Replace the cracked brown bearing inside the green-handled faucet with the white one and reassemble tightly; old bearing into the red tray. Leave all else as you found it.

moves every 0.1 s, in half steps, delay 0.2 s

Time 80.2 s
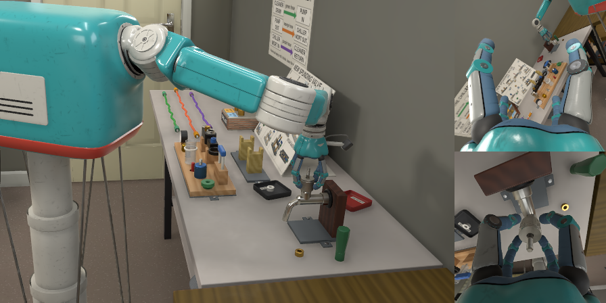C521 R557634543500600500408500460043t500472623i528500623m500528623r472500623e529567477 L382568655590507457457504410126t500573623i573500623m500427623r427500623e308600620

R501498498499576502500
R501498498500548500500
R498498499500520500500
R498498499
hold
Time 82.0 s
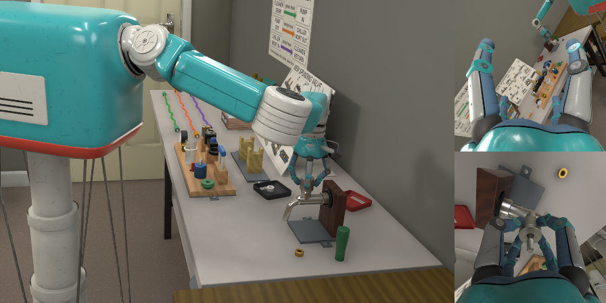C521 R557634543500600500401500512028t500479622i521500622m500521623r479500623e529570478 L382568655590507457457504410126t500573623i573500623m500427623r427500623e308600620

R498496499501406498500t500518491i474500486m500473485r528500484
R498496499499398497500t500514493i479500489m500478489r523500488
R501496498498398499500
R501496498498398499500
R501496498501396498500
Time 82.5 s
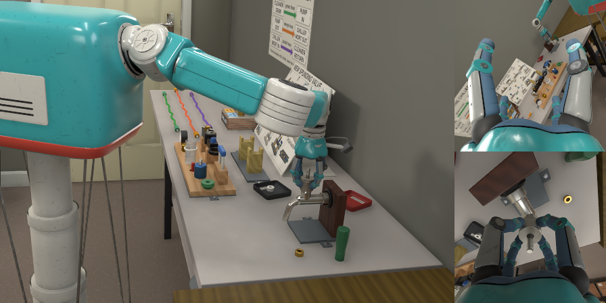C521 R557634543500600500422500437028t500479622i521500622m500521622r480500623e530564478 L382568655590507457457504410126t500573623i573500623m500427623r427500623e308600620

R501496498501396498500t500516492i476500487m500475487r526500486
R501496498499396497500
R501496498499396497500t500519490i473500485m500473484r528500483
R500496500498396499500t500521488i471500482m500470481r531500480
R501496498498398499500m500470482r531500481
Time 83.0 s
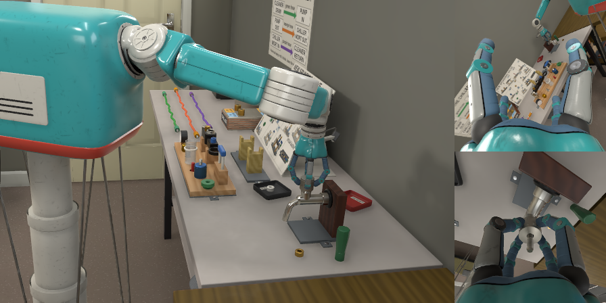C521 R557634543500600500518500402028t500480622i521500622m500521622r480500623e531559479 L382568655590507457457504410126t500573623i573500623m500427623r427500623e308600620

R501496498501396498500t500515493i478500489m500478489r523500488
R500496500501396498500t500515492i478500488m500477488r524500487
R500496500501398498500t500517491i475500486m500474486r527500485
R500496500498396499500t500519490i473500484m500473484r528500483
R500496500498396499500
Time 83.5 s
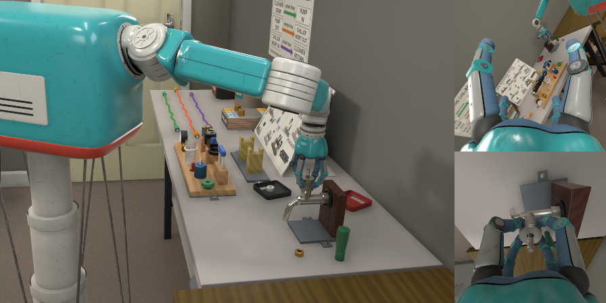C521 R557634543500600500591500459028t500480622i521500622m500521623r480500623e532556480 L382568655590507457457504410126t500573623i573500623m500427623r427500623e308600620

R500496500501396498500t500514493i479500489m500478489r522500489
R500496500501396498500
R500496500500398500500t500515492i477500488m500477487r524500487
R500496500500400500500t500518491i474500486m500474485r527500485
R500494500499414497500t500520489i472500483m500471482r529500482
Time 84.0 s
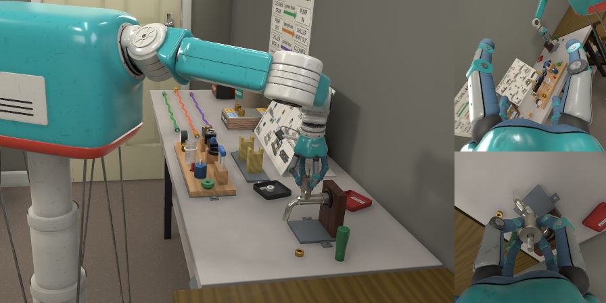C521 R557634543500600500585500552028t500479622i521500622m500521623r479500623e533553481 L382568654590507457457504410126t500573623i573500623m500427623r427500623e308600620

R498492499499434497500i471500482m500470482r531500481
R498492499500464500500
Rt500515493i478500489m500478488r523500488
R501496498500498500500t500514493i479500489m500479489r522500489
hold
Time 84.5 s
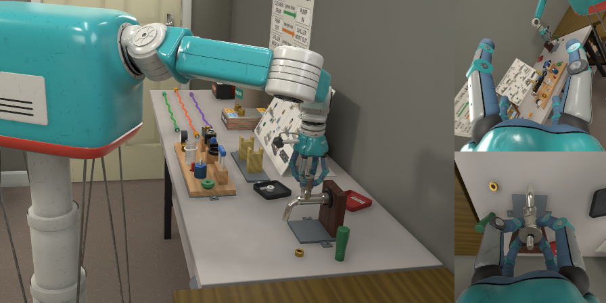C521 R557633543500600500550500586028t500480622i521500622m500521623r480500623e533552481 L382568655590507457457504410126t500573623i573500623m500427623r427500623e308600620

hold
R498486499500504500500
R498472499500508500500e495506490
R498450499500516500500e490514482
R500432500500522500500t500516492i477500488m500477487r524500487e490518485
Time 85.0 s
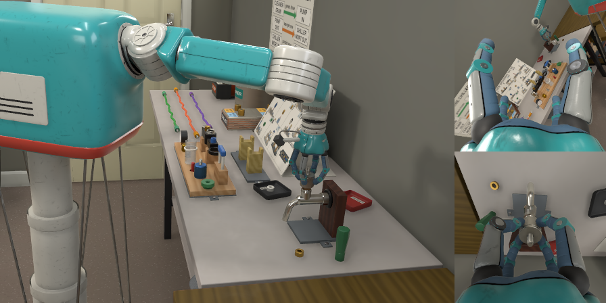C521 R557630543500600500552500585028t500479622i521500622m500521623r479500623e532552479 L382568655590507457457504410126t500573623i573500623m500427623r427500623e308600620

R499436502501524498500t500518491i475500486m500474485r527500485e490518485
R496452507502524497500t500520489i472500483m500471483r529500482e495510492
R488480521506524487500i471500482m500470482r531500481e498506496
R482510534509522477500
R479530543514520473500
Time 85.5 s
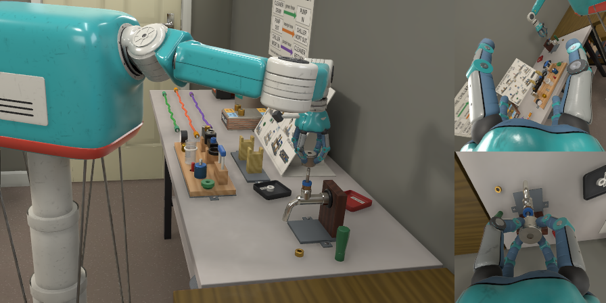C521 R556618546508600503571493570027t500480622i521500622m500521623r480500623e530555476 L382568655590507457457504410126t500573623i573500623m500427623r427500623e308600620

R476540547517518473500
R474552550517520475500
R473562552514522481500
R474570550511522493500
R479576546507522504500
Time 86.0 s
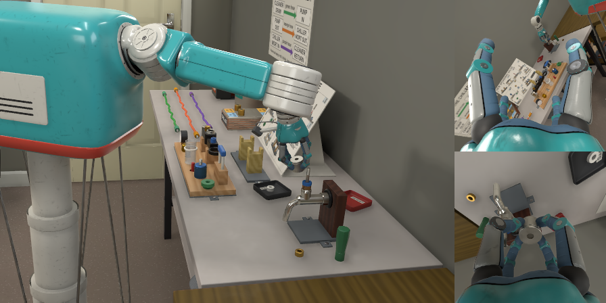C521 R550630558530595511577469555027t500480622i521500622m500521623r480500623e534560483 L382568655590507457457504410126t500573623i573500623m500427623r427500623e308600620

R483578539501522517500
R486574531496520526500
R491570523493518531500
R494566517492518533500
R495560511492520528500
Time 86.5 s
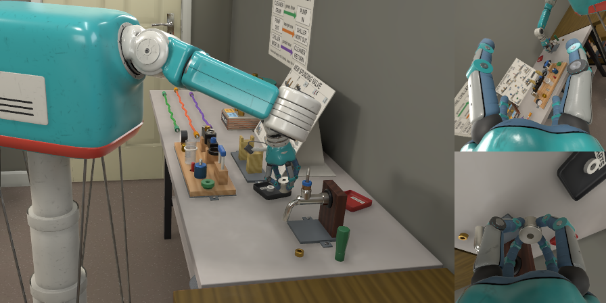C521 R545654569513599505592486537027t500480622i521500622m500521623r480500623e536578497 L382568655590507457457504410126t500573623i573500623m500427623r427500623e308600620

R497554505494522522500
R499540502497520512500t500518490i474500485m500474484r527500484
R498526499500518504500t500514493i479500489m500479489r522500488
R499518497e490520501
R500514500501504498500
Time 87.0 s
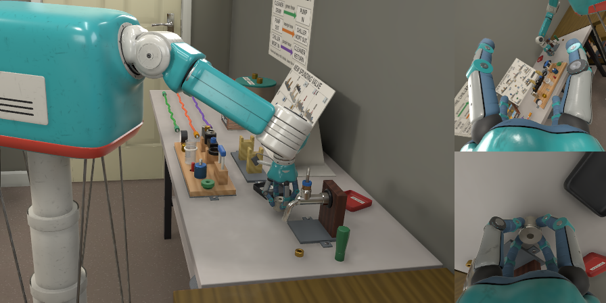C521 R544665570500600500598500521028t500480622i521500622m500521623r480500623e533588503 L382568655590507457457504410126t500573623i573500623m500427623r427500623e308600620

R500506500
Rt500516492i477500488m500477487r524500487
Rt500518491i474500486m500474485r526500485
Rt500520489i472500483m500471482r529500482
Ri471500482m500470482r530500482
hold
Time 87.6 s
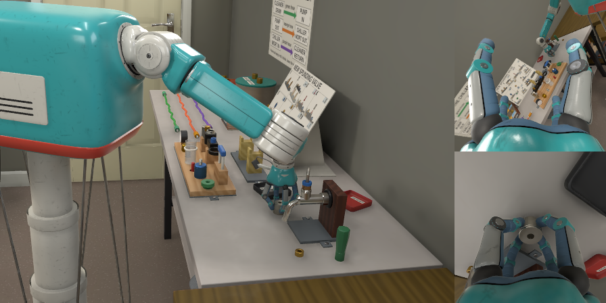C521 R544667571500600500598500520027t500480622i521500622m500521623r480500623e532590503 L382568655590507457457504410126t500573623i573500623m500427623r427500623e308600620

hold
R500498500
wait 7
R499500497t500515493i478500489m500478489r522500489
R500500496t500504498i493500497m500493497r507500497
Rt500499500i501500500m500501500r499500500
Rt500498500i502500500m500502500r498500500
R499498497t500497500i503500500m500503500r497500500
R499496497t500496500i504500500m500504500r495500500
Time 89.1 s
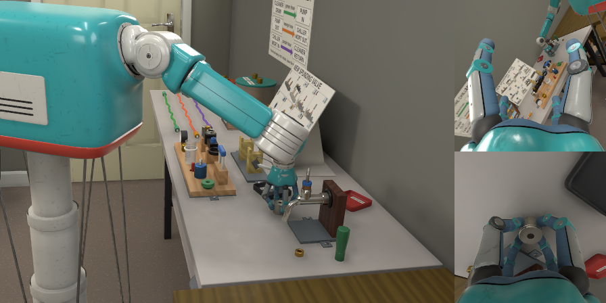C521 R544667570501600500598499520032t500478622i523500623m500523623r478500623e532590503 L382568655590507457457504410126t500573623i573500623m500427623r427500623e308600620

R498482499t500494500i505500500m500506500r494500500
R500464500m500504500
R499442497502500497500
R499424495502500492500m500501500
R501414491507500481500e511450470
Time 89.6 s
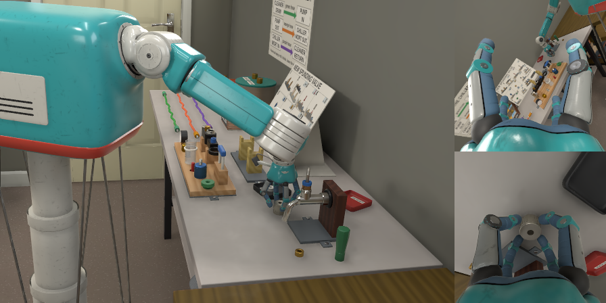C521 R544662570501600500598499520043t500472622i528500623m500528623r472500623e534585501 L382568655590507457457504410126t500573623i573500623m500427623r427500623e308600620

R504414486510500471500t500500501e506448459
R505414480512500468500
R507416474511500470500
R512416465509500477500e493438449
R518416455e485444444
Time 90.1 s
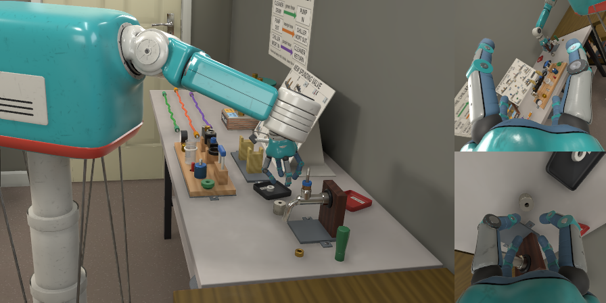C521 R546639567523597509595476519044t500471623i528500623m500529623r471500623e536569491 L382568655590507457457504410126t500573623i573500623m500427623r427500623e308600620

R523422446499500502500e477460442
R529430440494500513500
R531446437491500523500
R531466441487500529500
R527490451488500532500
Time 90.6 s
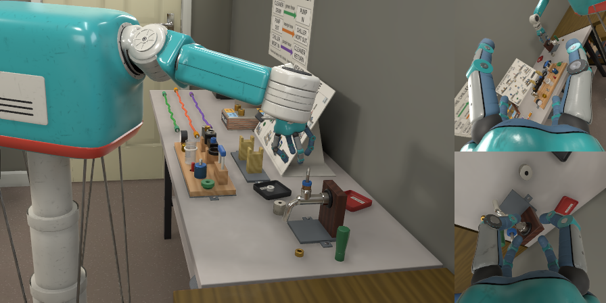C521 R553618552521597508596478519044t500471623i528500623m500529623r471500623e530560477 L382568655590507457457504410126t500573623i573500623m500427623r427500623e308600620

R521512461490500529500
R512542477492500516500
R503564490496500507500
R500564496
R501554498
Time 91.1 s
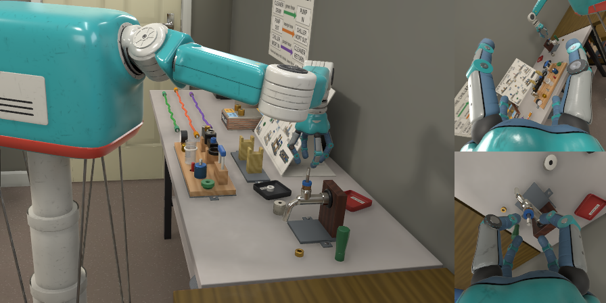C521 R557623543501600500598499520044t500471623i528500623m500529623r471500623e530560477 L382568655590507457457504410126t500573623i573500623m500427623r427500623e308600620

R500538500
R500520500
R498508499
R498500499
hold
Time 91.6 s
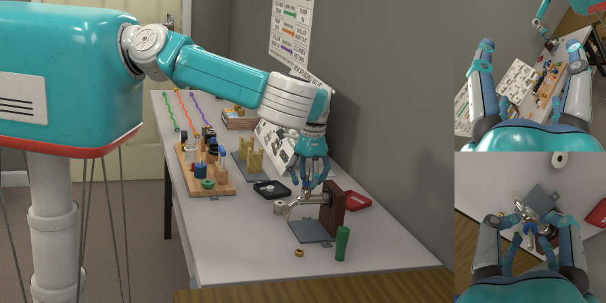C521 R557634543500600500598500520044t500471623i528500623m500529623r471500623e530563478 L382568655590507457457504410126t500573623i573500623m500427623r427500623e308600620

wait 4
R500496500
hold
R502498501
hold
hold
Rt500505500i497500500m500496500r504500500
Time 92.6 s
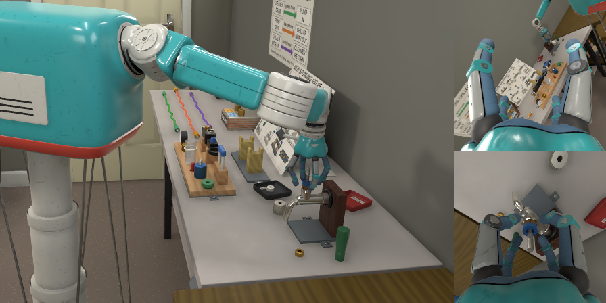C521 R557634543500600500598500520044t500471623i528500623m500529623r471500623e531563478 L382568655590507457457504410126t500573623i573500623m500427623r427500623e308600620

Ri496500500m500495500r505500500
Rt500506500i496500500
Rt500506500i496500500m500495500r505500500
Rt500505500i496500500m500495500r505500500
Rt500506500i496500500m500495500r505500500
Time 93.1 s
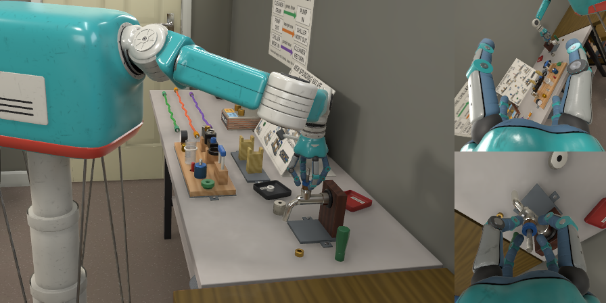C521 R557634543500600500598500520032t500478623i524500623m500524623r476500623e531563478 L382568655590507457457504410126t500573623i573500623m500427623r427500623e308600620

Rt500505500i496500500m500495500r505500500
Rt500506500i496500500m500495500r505500500
Rt500500499i496500500m500495500r505500500
Ri496500500m500499500r501500500
Ri496500500
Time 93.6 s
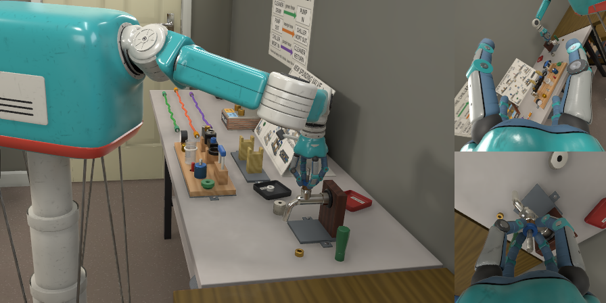C521 R557634543500600500598500520022t500483624i519500623m500518624r482500624e531563478 L382568655590507457457504410126t500573623i573500623m500427623r427500623e308600620

Ri498500500m500500499
Rt500505499i495500498m500492497r509500497
Rt500509497i490500495m500486494r514500494
Rt500508497m500488495r512500495
Rt500508496i489500494m500488494r512500494
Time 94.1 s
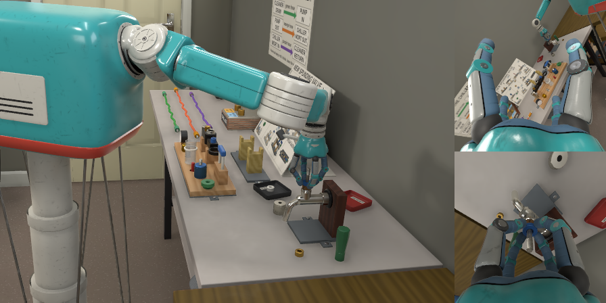C521 R557634543500600500598500520020t500483623i517500623m500517623r483500623e531563478 L382568655590507457457504410126t500573623i573500623m500427623r427500623e308600620

hold
Ri490500495
hold
R498496499
R498486499
R498474499
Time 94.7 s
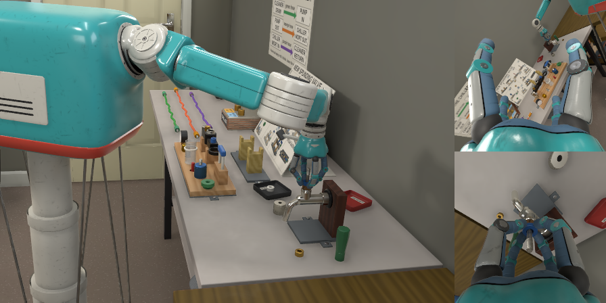C521 R557634543500600500598500520019t500484623i516500622m500516623r483500623e531563478 L382568655590507457457504410126t500573623i573500623m500427623r427500623e308600620

R501454498
R501440498
R498438496
R497448489500500496500
R493474470501500487500e473510463
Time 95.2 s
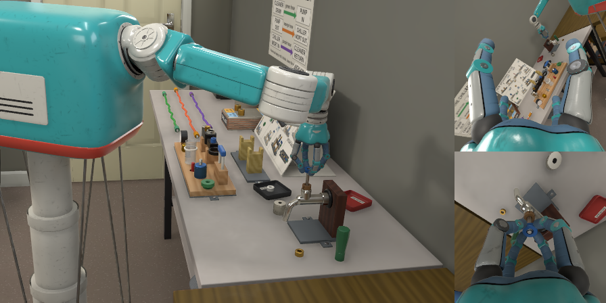C521 R557621543501600500598499520019t500484623i516500622m500516623r483500623e530559476 L382568655590507457457504410126t500573623i573500623m500427623r427500623e308600620

R488500451501500475500e452544445
R487522436501500468500e430570434
R486540431502500466500e413580435
R484558434503500472500e408572444
R486570442501502479500e418548455
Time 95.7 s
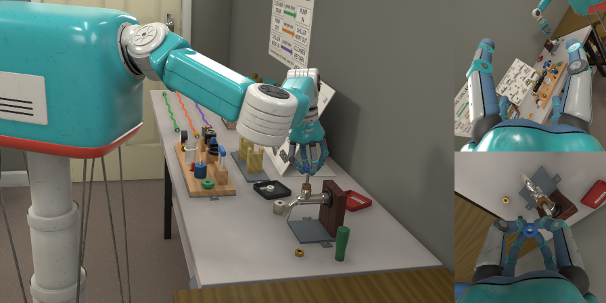C521 R554625528526597502595474520019t500484623i516500622m500516623r483500623e515572462 L382568654590507457457504410126t500573623i573500623m500427623r427500623e308600620

R489582449e436534471
R493588458500500500500e455528485
R497588470499498513500t500508496i491500496m501488495e481526500
R498584480499500525500
R500570488497500531500
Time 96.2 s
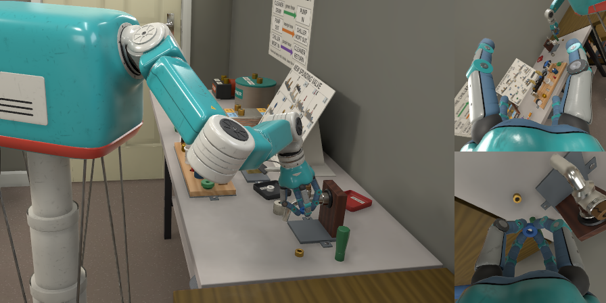C521 R552648516526597501595474520019t500484623i516500622m500516623r483500623e500582456 L382568654590507457457504410126t500573623i573500623m500427623r427500623e308600620

R501550494498500534500t500509496i490500496m501487494r513500494
R503530499499500529500t500508496i491500496m501488494r512500494
R503516499499500521500m501488494
R501506498500500512500m502488494
Rm502488494r512500495
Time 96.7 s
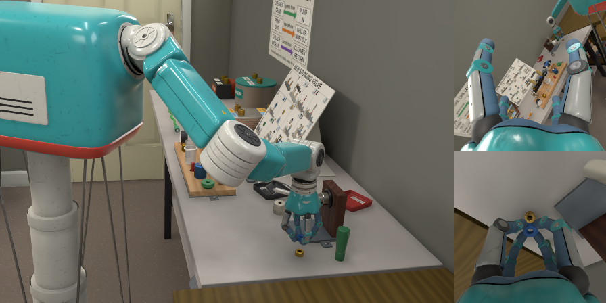C521 R552659515502600500598498519019t500484623i516500623m500516623r484500623e507584462 L382568655590507457457504410126t500573623i573500623m500427623r427500623e308600620

Rm502488494
Rm502488494
Rm502488494
Rm502488494
Rm502488494
Rm502488494
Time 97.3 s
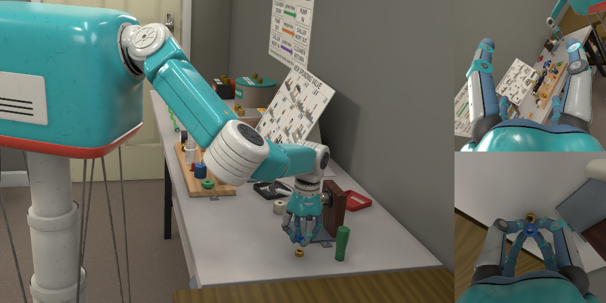C521 R551659515500600500598500519019t500484623i516500623m500516623r484500623e508585462 L382568655590507457457504410126t500573623i573500623m500427623r427500623e308600620

Rm502488494
Rm502488494
R500500500m502488494
R499510502m502488494
R500520504m502488495
R500522504m502488495
R499522502m502488495
R500518500m502487494
R501512498m502487494r511500495
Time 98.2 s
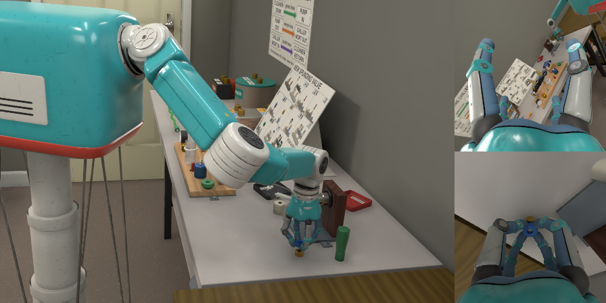C521 R551664516500600500598500519019t500484623i516500623m500516623r484500623e508587464 L382568655590507457457504410126t500573623i573500623m500427623r427500623e308600620

R499506497m503487494
Rm503487494
Rt500509495i490500495m503487493r512500494
R500500500t500508496i491500496m503488494r511500495
Rm503488494
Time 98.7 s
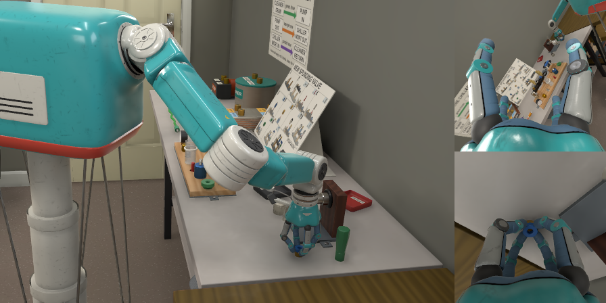C521 R551666515500600500598500519019t500484623i516500622m500516623r484500623e508588464 L382568655590507457457504410126t500573623i573500623m500427623r427500623e308600620

Rm503488494
Rt500504498i496500498m501494498r505500498
Rt500499500i501500500m500500501r499500500
R500498500500498500500t500498500i502500500m500502500r498500500
Rt500497500i503500500m500503500r497500500
Rt500497500i504500500m500504499r497500500
Rt500495500i504500500m500506500r495500500
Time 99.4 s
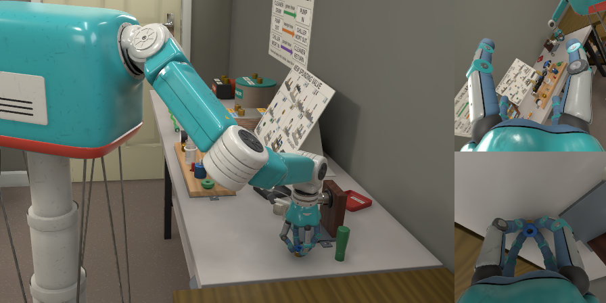C521 R551666516500600500598500520024t500481623i519500623m500518623r481500623e508588464 L382568655590507457457504410126t500573623i573500623m500427623r427500623e308600620

R500488500i504500500e497502498
R500472500m500503500
R500452500500500496500
R499432502501500487500
R499422506500500477500e484470472
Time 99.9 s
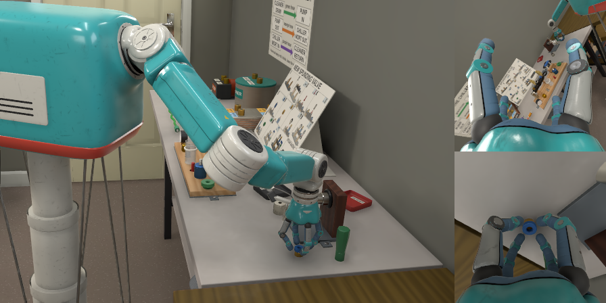C521 R552661516502600500598498520034t500476623i523500623m500524623r477500623e508586463 L382568655590507457457504410126t500573623i573500623m500427623r427500623e308600620

R498418511503502469500
R500416516504502467500
R502414524503500469500
R507412535500500477500e515482502
R509412543e536484517
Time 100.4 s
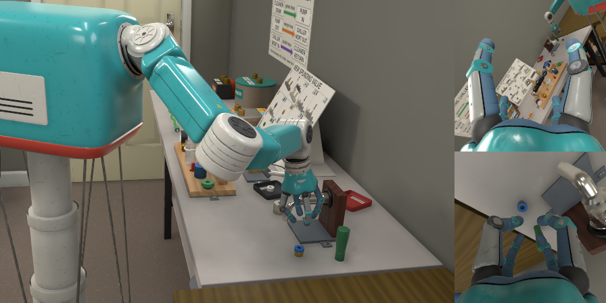C521 R552639520528596502594472519034t500476623i523500623m500524623r476500623e504578456 L382568654590507457457504410126t500573623i573500623m500427623r427500623e308600620

R510418553500500504500
R511426558499500518500
R515440560500500528500
R514460558498500534500
R511484547497500531500
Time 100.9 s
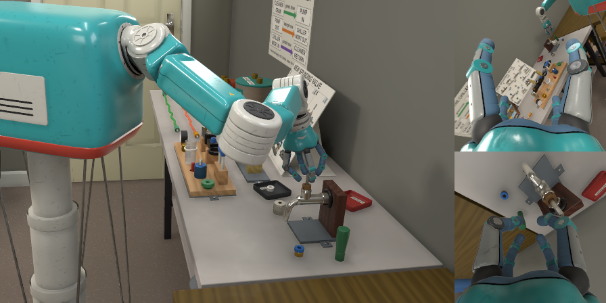C521 R555619535521598501596479519034t500476623i524500623m500524623r476500623e519572467 L382568655590507457457504410126t500573623i573500623m500427623r427500623e308600620

R510510534498500527500
R506540520500500519500
R502566508501500510500
R500572500
R499560497e491532504
